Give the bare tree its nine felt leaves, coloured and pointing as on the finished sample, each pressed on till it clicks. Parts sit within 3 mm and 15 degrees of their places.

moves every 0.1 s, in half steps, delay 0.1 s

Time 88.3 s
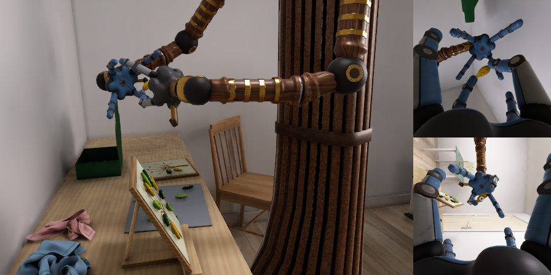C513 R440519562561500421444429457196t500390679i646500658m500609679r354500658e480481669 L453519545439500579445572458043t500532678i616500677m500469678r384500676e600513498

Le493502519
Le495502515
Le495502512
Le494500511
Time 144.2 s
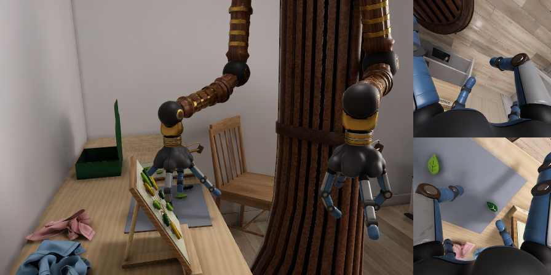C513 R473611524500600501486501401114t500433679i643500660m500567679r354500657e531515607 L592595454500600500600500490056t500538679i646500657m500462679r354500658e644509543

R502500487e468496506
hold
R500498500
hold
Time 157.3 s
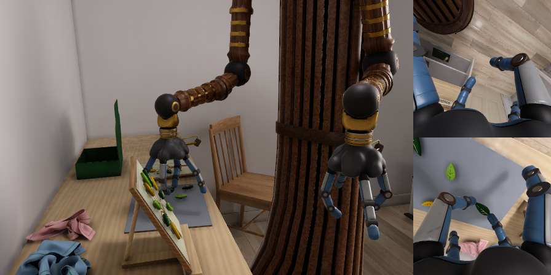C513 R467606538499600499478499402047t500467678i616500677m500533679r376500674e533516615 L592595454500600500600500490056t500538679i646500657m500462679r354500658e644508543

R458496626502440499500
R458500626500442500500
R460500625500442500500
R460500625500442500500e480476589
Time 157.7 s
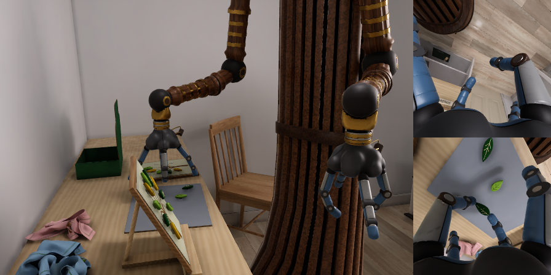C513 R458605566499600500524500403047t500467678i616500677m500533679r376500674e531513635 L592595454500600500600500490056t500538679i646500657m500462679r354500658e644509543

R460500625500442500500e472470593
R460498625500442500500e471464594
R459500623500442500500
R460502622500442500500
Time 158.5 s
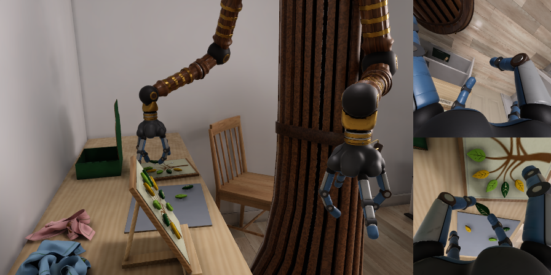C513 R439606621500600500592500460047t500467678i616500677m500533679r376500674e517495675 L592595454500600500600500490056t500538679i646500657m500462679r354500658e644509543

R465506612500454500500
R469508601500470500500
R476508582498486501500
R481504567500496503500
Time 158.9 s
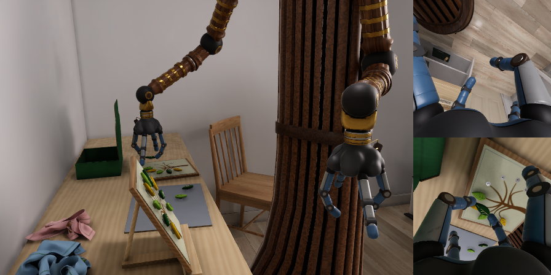C513 R431609645501600500599499489047t500467678i616500677m500533679r376500674e508483687 L592595454500600500600500490056t500538679i646500657m500462679r354500658e644509543

R488502547
R493502532
R496502517
hold
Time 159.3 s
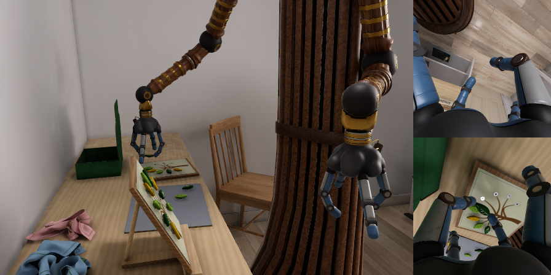C513 R428610654500600500599500490047t500467678i616500677m500533679r376500674e507481689 L592595454500600500600500490056t500538679i646500657m500462679r354500658e644509543

hold
hold
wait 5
R503496497
R505496496
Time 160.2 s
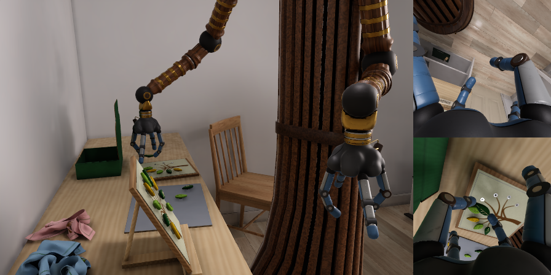C513 R428610655500600500599500490047t500467678i616500677m500533679r376500674e507481689 L592595454500600500600500490056t500538679i646500657m500462679r354500658e644509543

hold
hold
R503500500
R502512499
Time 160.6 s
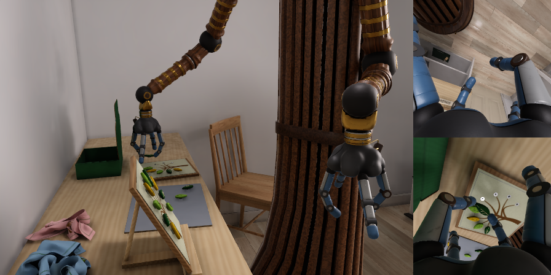C513 R428610654499600500599500490047t500467678i616500677m500533679r376500674e507481689 L592595454500600500600500490056t500538679i646500657m500462679r354500658e644509543

R503526497500498500500
R503534497
R502534499500498500500
R502528499
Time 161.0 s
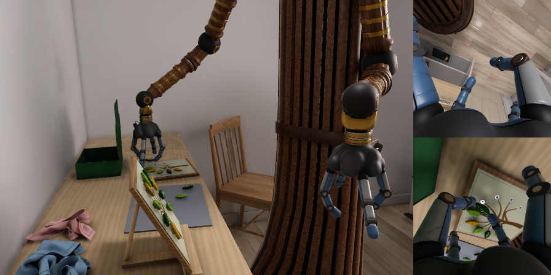C513 R428616654500600500600500491047t500467678i616500677m500533679r376500674e506483686 L592595454500600500600500490056t500538679i646500657m500462679r354500658e644509543

R502520499
R503512500
R504508502
R503508500
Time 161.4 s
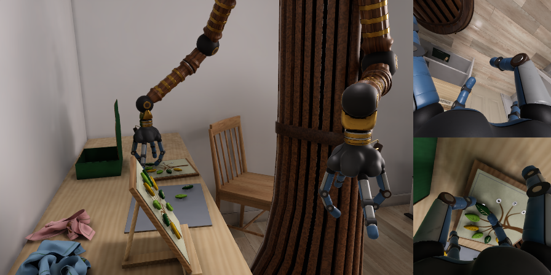C513 R428621654500600500600500491047t500467678i616500677m500533679r376500674e504485683 L592595454500600500600500490056t500538679i646500657m500462679r354500658e644509543

R502506499
R502504499
hold
hold
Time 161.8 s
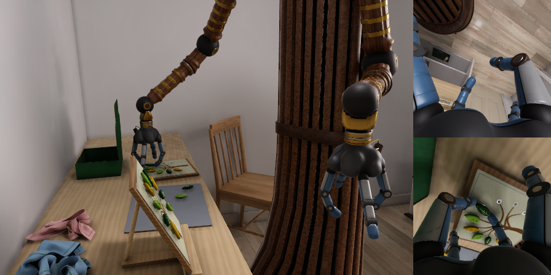C513 R428622654500600500600500491047t500468678i616500677m500534679r376500674e504485682 L592595454500600500600500490056t500538679i646500657m500462679r354500658e644509543

Rt500503499m501494498r497500498
R503500500t500499500m500499500r499500500
Rm500501500
R503498500t500498500m500501500
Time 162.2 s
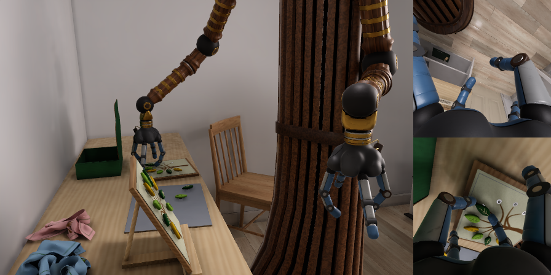C513 R428622654500600500600500491049t500466678i616500677m500535679r376500675e504485683 L592595454500600500600500490056t500538679i646500657m500462679r354500658e644509543

R503496497t500499500m500503500
R503494497t500498500i502500499m500503500
R503490500t500497500i505500497m500504500r497500498
R503484500
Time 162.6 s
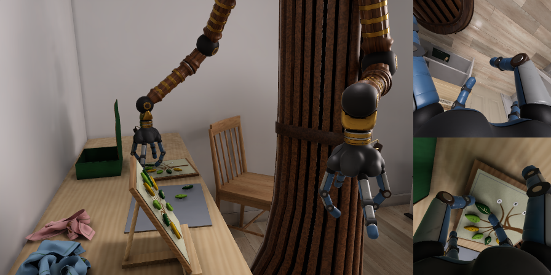C513 R428621654500600500600500491054t500464678i617500677m500537679r376500674e504485683 L592595454500600500600500490056t500538679i646500657m500462679r354500658e644509543

R503482500t500498500i513500493r490500494
R503482500t500498500i515500492r486500490e507498505
Ri515500491r487500490
Ri514500490r489500491
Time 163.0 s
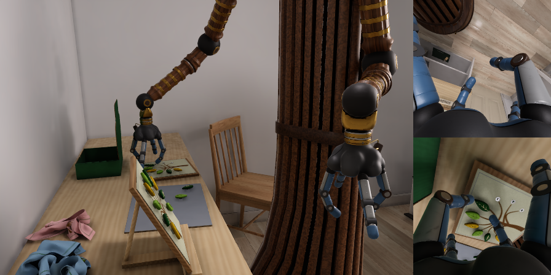C513 R429618654500600500600500491059t500461678i631500669m500540679r365500666e505484685 L592595454500600500600500490056t500538679i646500657m500462679r354500658e644508543

R502498499i512500491r492500493
Ri509500493
Rt500502500i505500496m500497500r496500497
Rt500504500m500495500
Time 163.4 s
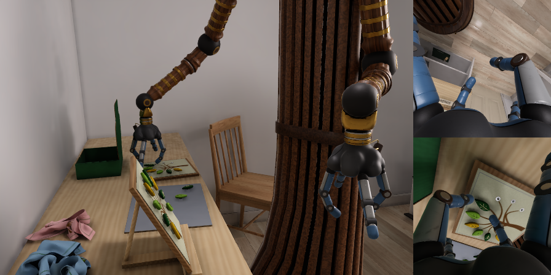C513 R428618654500600500600500491060t500461678i645500658m500540679r355500659e505484684 L592595454500600500600500490056t500538679i646500657m500462679r354500658e644508543

hold
Rt500504501m500495500
Rt500504501m500495500
Rt500504500m500495500
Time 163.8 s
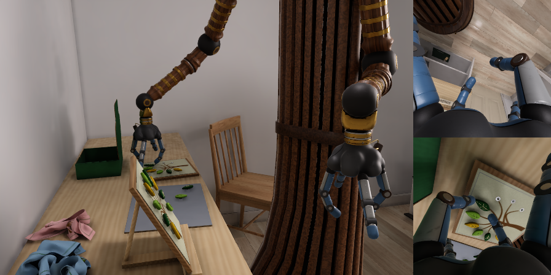C513 R428618654500600500600500491049t500465679i646500658m500534679r354500657e505484684 L592595454500600500600500490056t500538679i646500657m500462679r354500658e644508543

Rt500506500m500495500
Rt500506500m500495500
Rt500505500m500495500
Rt500505500m500495500
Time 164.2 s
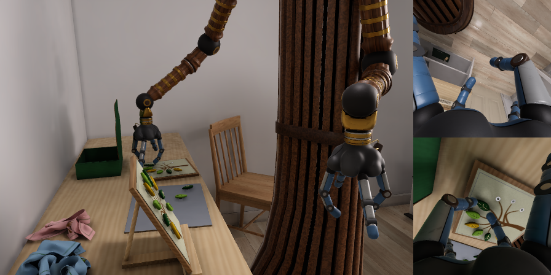C513 R428618654500600500600500491037t500472679i646500658m500528679r354500657e505484684 L592595454500600500600500490056t500538679i646500657m500462679r354500658e644508543

Rt500505500m500495500
Rt500505500m500494500
Rt500506500m500494500
Rt500505500m500494500
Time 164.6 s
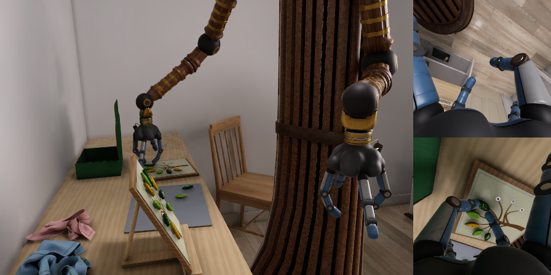C513 R428618654500600500600500491025t500478679i646500658m500522679r354500657e505484684 L592595454500600500600500490056t500538679i646500657m500462679r354500658e644508543

Rt500506500m500494500
Rt500506500m500494500
Rt500506499m500494499
Rt500506499m500493499
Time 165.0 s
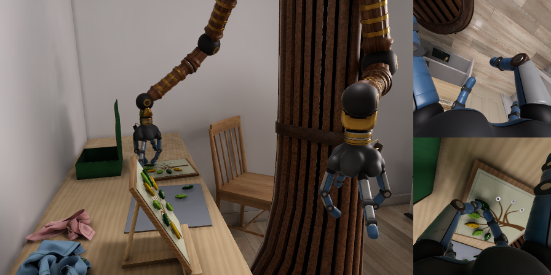C513 R428618654500600500600500491011t500485679i646500658m500516680r354500657e505484684 L592595454500600500600500490056t500538679i646500657m500462679r354500658e644508543

Rt500505500m500494500
Rt500504500m500495500
R503498500t500504500m500495499
R504500502t500504498m500493496r501500501
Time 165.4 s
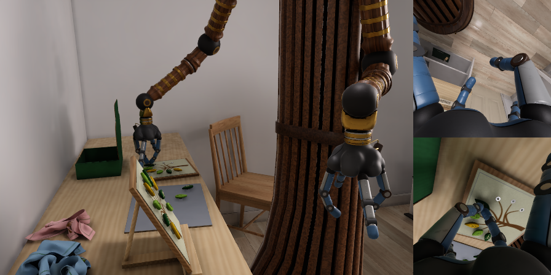C513 R428618654500600500600500491000t500491679i646500658m500509680r354500657e505484684 L592595454500600500600500490056t500538679i646500657m500462679r354500658e644508543

R506504500t500510494i497500503m500485491r504500504
R504508499t500510494i490500508m500484490r509500508
R503508500t500503498m500494497r509500507
R503510500t500505498i492500506m500492496r508500506
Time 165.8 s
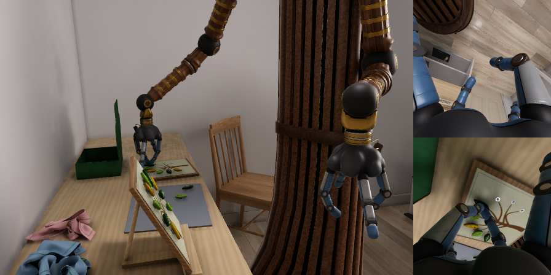C513 R429619654500600500600500491000t500493678i640500663m500507678r359500662e505484684 L592595454500600500600500490056t500538679i646500657m500462679r354500658e644508543

R503512500t500511494i493500505m500483490r505500504
R502516499t500516490i492500505m500476484r508500505
R503516500i492500505r508500505
R503518500i492500505r506500504
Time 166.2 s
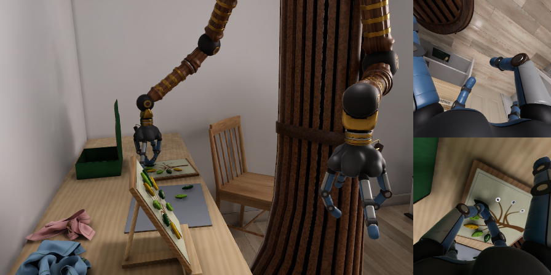C513 R429619654500600500600500491000t500494678i630500669m500507678r369500669e505485684 L592595454500600500600500490056t500538679i646500657m500462679r354500658e644508543

Ri492500505r508500504
Ri492500504r507500504
hold
R503516500m500477485r504500502
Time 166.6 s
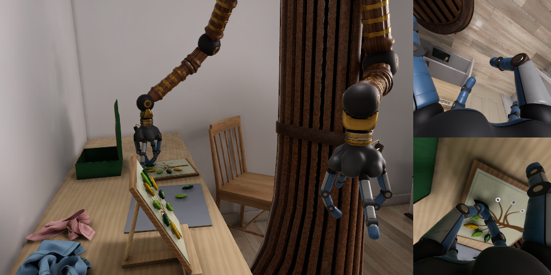C513 R429619654500600500600500491000t500494678i621500675m500507678r377500674e505485683 L592595454500600500600500490056t500538679i646500657m500462679r354500658e644508543

R503512500t500507494i507500497m500486490r496500498
R503506500t500493498i519500489m500504497r484500490
R503502500t500482503i523500484m500516501r478500485
R502492499t500485502i517500487m500517502r481500486
R502472499t500485503i509500492r488500491
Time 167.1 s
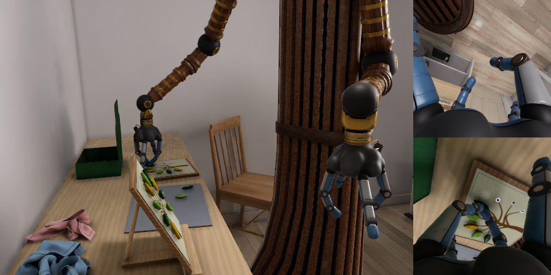C513 R429620654500600500600500491002t500489676i636500666m500510676r366500667e505485684 L592595454500600500600500490056t500538679i646500657m500462679r354500658e644509543

R503458495502502499500i509500492
R506444476502506499500t500498500i505500496
R510440454500516500500t500501500i505500496
R510454436500540500500
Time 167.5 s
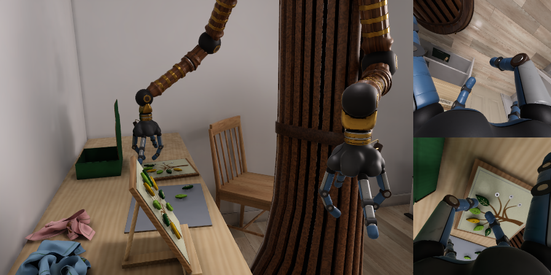C513 R429611652500600500599500489030t500474679i644500660m500524679r355500658e507482688 L592595454500600500600500490056t500538679i646500657m500462679r354500658e644508543

R511474427499564498500e530546461
R511490424499574498500
R510496426502574499500
R510498426503574500500i502500498
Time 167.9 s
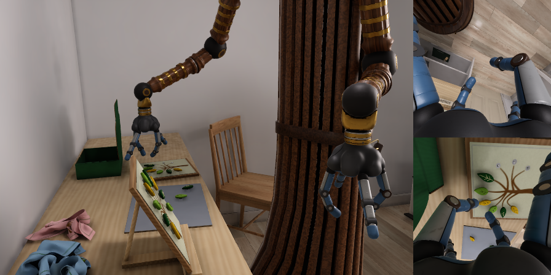C513 R431604637500600499586499449029t500476679i645500659m500524679r355500658e514489681 L592595454500600500600500490056t500538679i646500657m500462679r354500658e644508543

R511500427501574502500
R512500429500572500500
R511500427500572500500
R511502427503574500500
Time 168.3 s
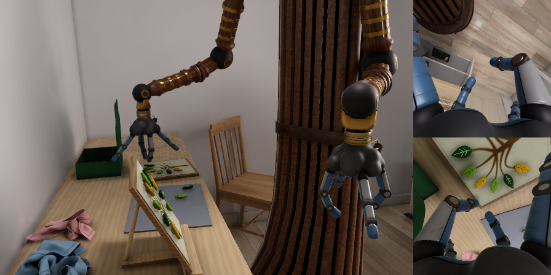C513 R433604621501600499544499410029t500476679i644500659m500524679r355500658e520501666 L592595454500600500600500490056t500538679i646500657m500462679r354500658e644508543

R511504427503574500500
R511504427501572502500
R512506429501572502500
R512508429503572500500
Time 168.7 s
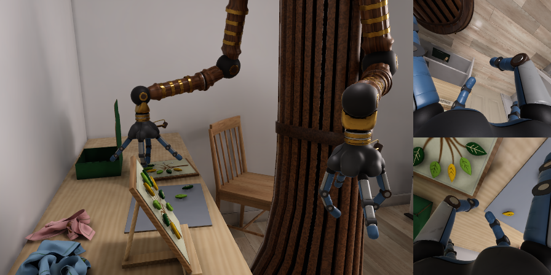C513 R434605604500600500487500401029t500476679i644500659m500524679r355500658e527510646 L592595454500600500600500490056t500538679i646500657m500462679r354500658e644508543

R511510430502572499500
R509514428500570500500
R511518430501562502500
R510518436501540502500
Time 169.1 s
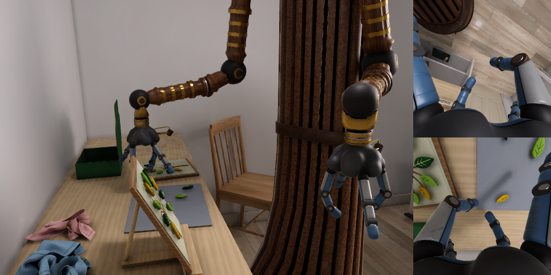C513 R436608588501600500436500423029t500476679i644500659m500524679r355500658e530515626 L592595454500600500600500490056t500538679i646500657m500462679r354500658e644508543

R509516447500516500500
R508512464500504500500
R504508478
R502504490
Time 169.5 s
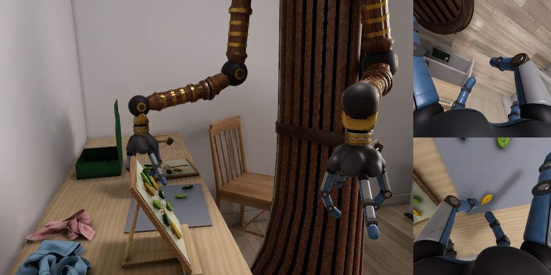C513 R438612576501600500422501437029t500476679i644500659m500524679r355500658e530515616 L592595454500600500600500490056t500538679i646500657m500462679r354500658e644508543

hold
hold
R501498502
hold
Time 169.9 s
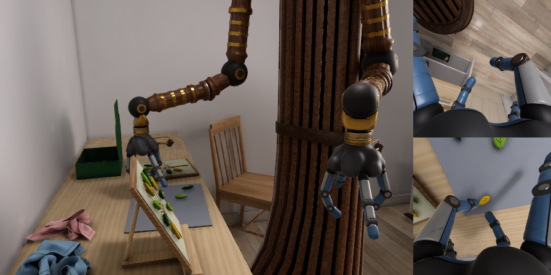C513 R438613575500600500423500437029t500476679i644500659m500524679r355500658e530515615 L592595454500600500600500490056t500538679i646500657m500462679r354500658e644508543

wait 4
R500500503
hold
hold
hold
R503506500
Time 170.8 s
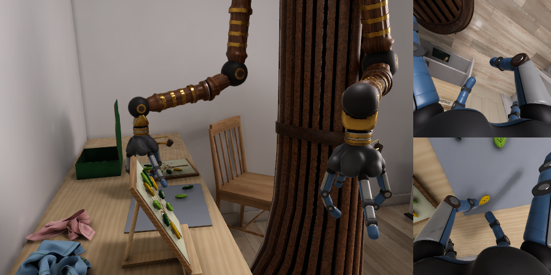C513 R438613575501600500423500437029t500476679i644500659m500524679r355500658e530515615 L592595454500600500600500490056t500538679i646500657m500462679r354500658e644508543

R502516499
R500524497
R502528496
R502528496501498502500
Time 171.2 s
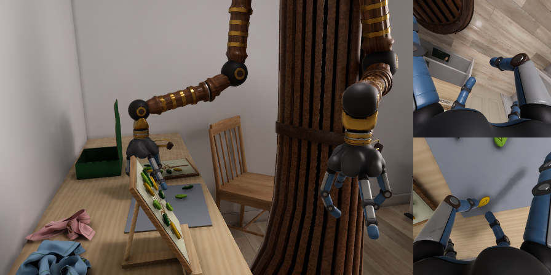C513 R438616575501600500423501437029t500476679i644500659m500524679r355500658e530515612 L592595454500600500600500490056t500538679i646500657m500462679r354500658e644508543

R502526499
R503522500
R503516500
R501510502
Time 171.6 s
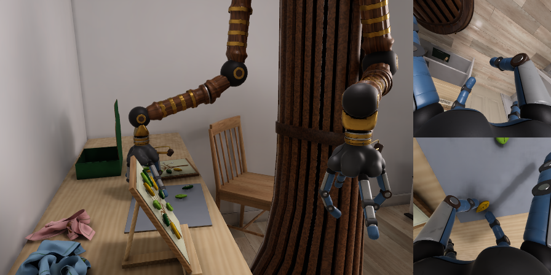C513 R438622574500600501423501436029t500476679i644500659m500524679r355500658e529515607 L592595454500600500600500490056t500538679i646500657m500462679r354500658e644508543

R501506502
R501504502
hold
hold
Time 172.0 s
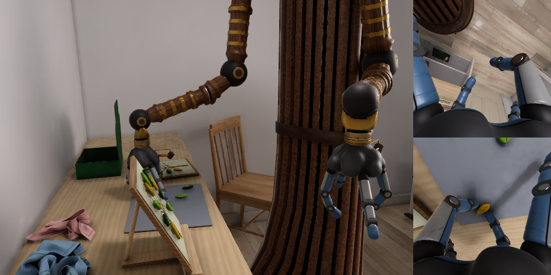C513 R438624574500600501423501436029t500476679i644500659m500524679r355500658e529515606 L592595454500600500600500490056t500538679i646500657m500462679r354500658e644508543

Rt500503500i502500498m500497500
Rt500505500m500495500
Rt500505500m500495500
Rt500505500m500494500
Rt500505500m500494500
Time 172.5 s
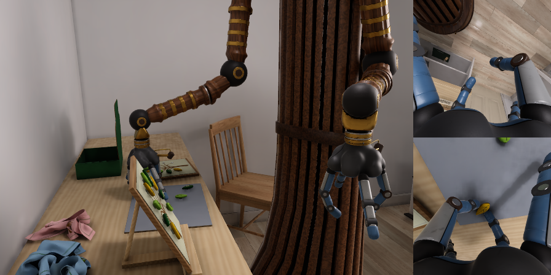C513 R438624574500600501423501436021t500480679i643500660m500520679r355500658e529515606 L592595454500600500600500490056t500538679i646500657m500462679r354500658e644508543

Rt500503500m500497500
Rt500503498i502500498m500495497
Rt500506496i499500501m500491494r503500502
Rt500508495i495500504m500487492r508500506
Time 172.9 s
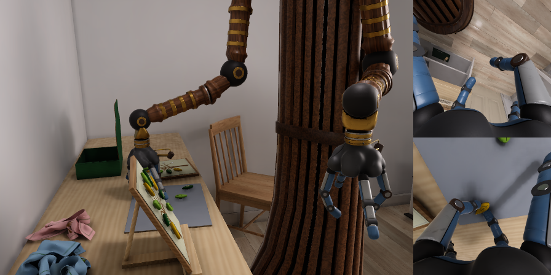C513 R438624574500600501423501436016t500482680i643500660m500518680r355500658e529515606 L592595454500600500600500490056t500538679i646500657m500462679r354500658e644508543

Ri492500506m500488493r510500508
R501496502t500509496i491500507r507500505
R501480502498500501500i492500506r503500502
R501460504i492500505r501500501
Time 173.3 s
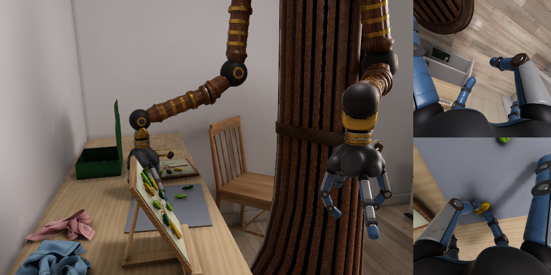C513 R438624574500600501423501436015t500483679i635500666m500517678r369500670e529515606 L592595454500600500600500490056t500538679i646500657m500462679r354500658e644508543

R503440519t500509495i496500503r499500499
R506426537497498500500i497500502m500489495e504500587
R509434572499492498500i496500502e503494614
R511452604499486498500i499500500r503500502e506486619
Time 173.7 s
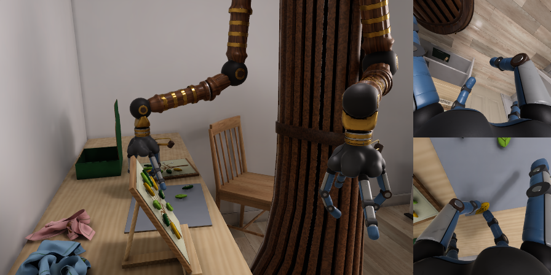C513 R438612577499600500423499436014t500483679i630500671m500517678r372500671e530515621 L592595454500600500600500490056t500538679i646500657m500462679r354500658e644508543

R514474620499484498500r505500503
R514490626499482498500
R511498626499482498500
R505502625499484498500
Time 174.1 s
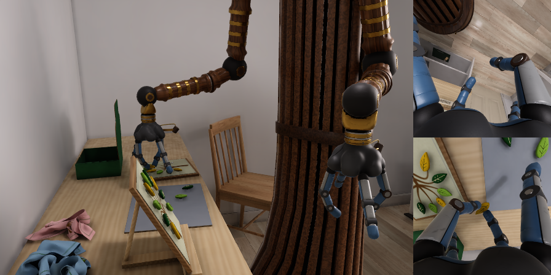C513 R441605602499600500432499427014t500483679i622500675m500517679r375500673e533511646 L592595454500600500600500490056t500538679i646500657m500462679r354500658e644508543

R500504625499484498500m500488493r502500501e508472573
R496506623500482500500e501470568
R489508621500482500500e496472559
R484508619500484500500r502500501e489472552
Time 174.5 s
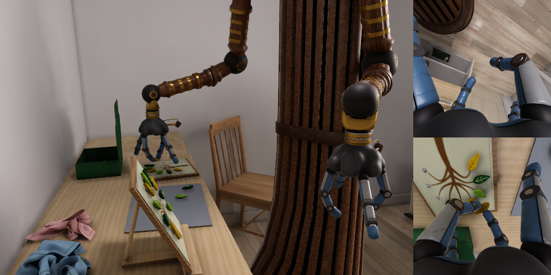C513 R441606630500600499442499418014t500483679i622500675m500517679r377500674e535505662 L592595454500600500600500490056t500538679i646500657m500462679r354500658e644509543

R484508607500488500500
R482508589501490502500
R484506573
R487504559
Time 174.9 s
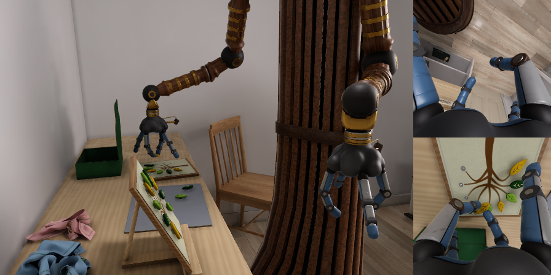C513 R437609654500600499451499413014t500483679i622500675m500517679r379500675e532499672 L592595454500600500600500490056t500538679i646500657m500462679r354500658e644508543

R492502539
R497500524
R499500511
hold
